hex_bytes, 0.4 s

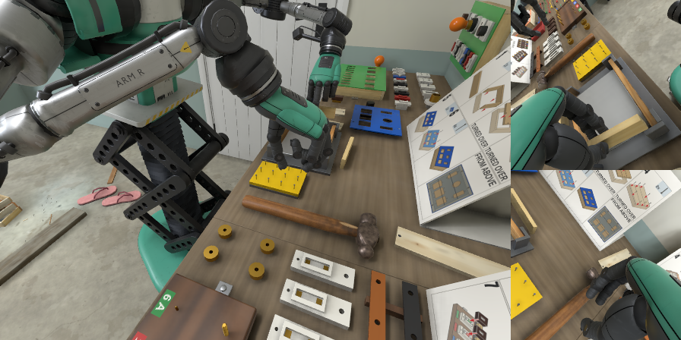R 62 243 326, 0 100 0, 100 0 0, 24, tips 15 27 125, 24 67 126, 6 66 125, -10 40 66, -21 39 60. L 166 297 665, 1 100 0, 38 -1 92, 5, tips 15 -35 124, 24 -54 126, 6 -56 125, -10 -42 56, -22 -42 51. Base. Camera 1185, -1 62 78, 100 2 0

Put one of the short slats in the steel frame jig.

800800800800800800C0380080080080080080080080080080080080080080080080C80183F82B8277E6FFF800800800800800800800800800800800800800800800800800800
